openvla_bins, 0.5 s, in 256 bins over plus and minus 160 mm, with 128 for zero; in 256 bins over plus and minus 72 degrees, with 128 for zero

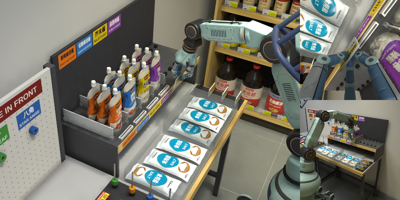R 126 -104 1784, -24 71 67, -85 -48 20, 1, tips 0 -13 146, 6 3 146, -5 3 146. Base. Camera 1214, 4 -80 -60

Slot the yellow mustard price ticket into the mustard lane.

66 168 64 126 131 125 14 128 128 128 128 128 128 128 128 128 128 128 128
